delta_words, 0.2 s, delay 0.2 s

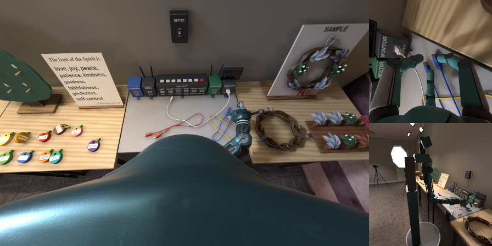R 308 645 390, 17 67 73, -10 74 -66, 36, tips 0 -26 153, 22 13 152, -23 13 153. Base. Head 1 64. Camera 687, 0 90 44, 100 0 0

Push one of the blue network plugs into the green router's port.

R left 2 down 7 near 2 tipleft 2 close 1t500502500i498499500m502499500 B500500500
